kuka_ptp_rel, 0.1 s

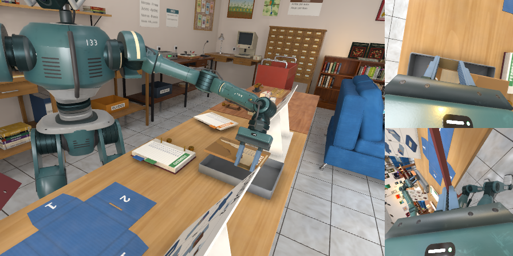R joints -9 42 29 118 -84 96 35, 351 -309 156, 26 72 -64, -21 -61 -77, 3. L joints 53 62 -52 61 -78 76 -72, 528 451 84, 23 -45 -86, -88 -47 1, 43. Torso joints 399. Base. Camera 1000 -57 493, -78 48 -40, 49 87 8

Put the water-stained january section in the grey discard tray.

R: PTP_REL {A1 0.04, A2 0.01, A3 -0.05, A4 -0.04, A5 -0.02, A6 -0.01, A7 0.01}
R: GRIP(0.4)
L: PTP_REL {A1 0.57, A2 -0.86, A3 0.04, A4 -3.11, A5 -0.03, A6 0.63, A7 -1.76}
L: GRIP(33.4)
